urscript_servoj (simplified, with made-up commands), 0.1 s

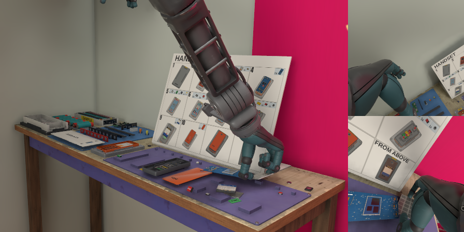R joints -30 68 -16 88 7 -16 73, 342 -570 9, 0 -2 -100, 96 -27 1, 26, tips 17 19 107, 17 74 107, 7 45 63, -10 43 56. L joints 102 20 -88 133 68 -101 111, 340 -21 445, 0 0 -100, -100 0 0, 96, tips 15 12 123, 21 -106 124, 4 -106 125, -13 -107 122. Torso joints 561. Base. Camera -343 -997 296, 68 71 -18, 73 -69 2
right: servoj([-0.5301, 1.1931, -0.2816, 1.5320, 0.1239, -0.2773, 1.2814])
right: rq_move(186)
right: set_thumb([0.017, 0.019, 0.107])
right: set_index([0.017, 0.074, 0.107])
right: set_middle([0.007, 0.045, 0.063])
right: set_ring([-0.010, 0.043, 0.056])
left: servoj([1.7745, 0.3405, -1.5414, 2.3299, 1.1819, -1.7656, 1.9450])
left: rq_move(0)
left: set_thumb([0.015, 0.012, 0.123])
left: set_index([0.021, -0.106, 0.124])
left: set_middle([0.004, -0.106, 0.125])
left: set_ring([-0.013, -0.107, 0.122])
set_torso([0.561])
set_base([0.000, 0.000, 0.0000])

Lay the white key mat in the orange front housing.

right: servoj([-0.5128, 1.2006, -0.2995, 1.5064, 0.1404, -0.2563, 1.2740])
right: rq_move(228)
right: set_thumb([0.017, 0.024, 0.105])
right: set_index([0.017, 0.069, 0.106])
right: set_ring([-0.010, 0.042, 0.056])
